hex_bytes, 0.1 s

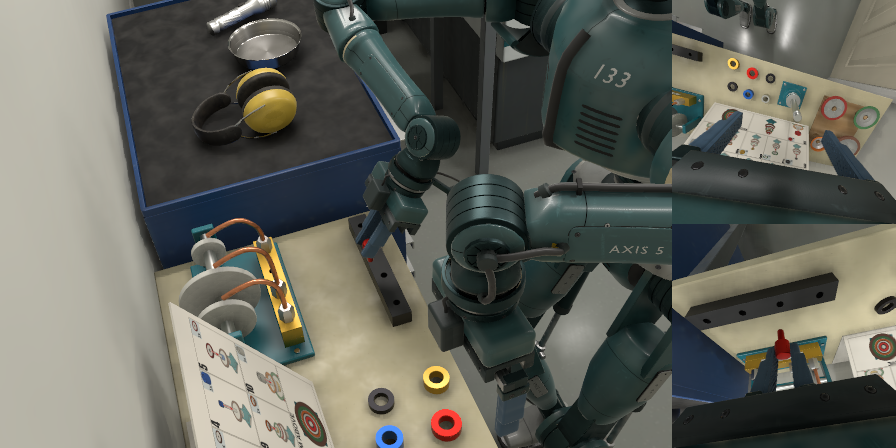R -38 895 825, -50 85 -15, 30 1 -96, 18. L 74 658 428, 0 100 0, 33 0 -94, 110. Base. Camera 997, -7 71 70, 100 10 0

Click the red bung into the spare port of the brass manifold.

72679987D800800800FF3800800800800800800000800800800
